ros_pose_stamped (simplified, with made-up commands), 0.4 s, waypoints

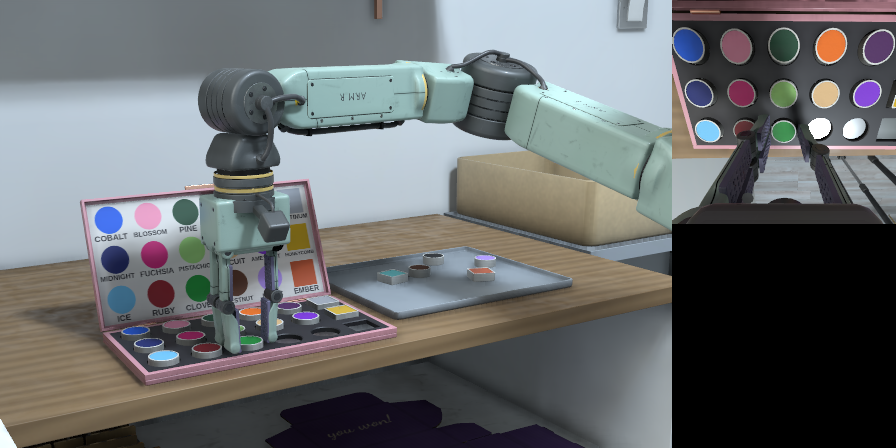R 546 398 32, 0 0 -100, -3 -100 0, 36. Base. Camera -332 812 345, 84 -50 -20, -52 -86 -1
pose: {position: {x: 0.5464, y: 0.3984, z: 0.0318}, orientation: {x: 1.000, y: -0.016, z: -0.001, w: 0.001}}
gripper: {position: 0.0355}
base: {forward: 0.0000, left: 0.0000, turn_left: 0.000}

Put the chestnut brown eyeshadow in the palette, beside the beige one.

pose: {position: {x: 0.5653, y: 0.3521, z: 0.0618}, orientation: {x: 0.999, y: 0.048, z: -0.001, w: 0.000}}
gripper: {position: 0.0395}
base: {forward: -0.0004, left: -0.0009, turn_left: 0.000}
